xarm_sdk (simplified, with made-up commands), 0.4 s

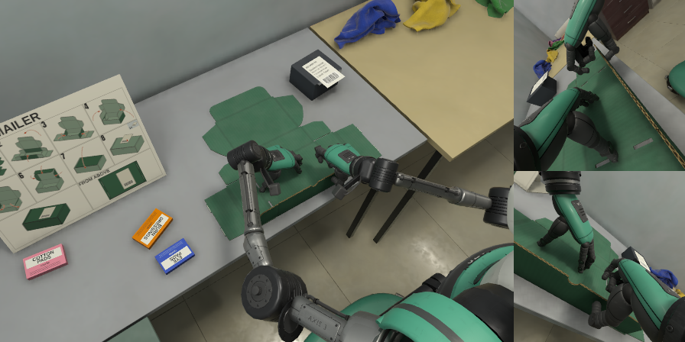R 501 -22 849, 20 1 -98, 98 1 20, 29, tips 15 17 107, 16 78 108, 6 44 74, -10 40 66, -21 39 60. L 560 83 814, 2 -4 -100, -1 100 -4, 96, tips 15 14 122, 21 -106 124, 4 -109 125, -13 -107 122, -28 -104 102. Base. Camera 124 456 1777, 44 -29 -85, -52 -85 2
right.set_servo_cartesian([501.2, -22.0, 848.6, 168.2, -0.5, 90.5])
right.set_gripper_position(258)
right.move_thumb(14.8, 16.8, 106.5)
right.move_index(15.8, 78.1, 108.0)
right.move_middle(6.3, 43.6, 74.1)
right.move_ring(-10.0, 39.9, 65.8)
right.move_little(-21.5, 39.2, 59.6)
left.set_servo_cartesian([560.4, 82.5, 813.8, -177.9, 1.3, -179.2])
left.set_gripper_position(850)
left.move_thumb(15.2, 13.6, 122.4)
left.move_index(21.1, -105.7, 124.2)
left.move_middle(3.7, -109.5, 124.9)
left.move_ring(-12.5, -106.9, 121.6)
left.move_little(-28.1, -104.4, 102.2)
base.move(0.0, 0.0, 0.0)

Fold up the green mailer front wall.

right.set_servo_cartesian([544.0, -19.5, 827.1, 168.4, -0.5, 90.4])
right.set_gripper_position(243)
right.move_thumb(16.3, 18.0, 106.0)
right.move_index(15.7, 78.2, 107.9)
right.move_middle(6.3, 43.6, 74.2)
right.move_ring(-10.0, 40.0, 65.2)
right.move_little(-21.0, 39.2, 58.8)
left.set_servo_cartesian([558.7, 85.8, 792.3, -179.0, 0.1, -179.6])
left.set_gripper_position(796)
left.move_thumb(13.3, -6.8, 127.4)
left.move_middle(4.7, -88.8, 127.9)
base.move(-0.1, -0.1, 0.0)
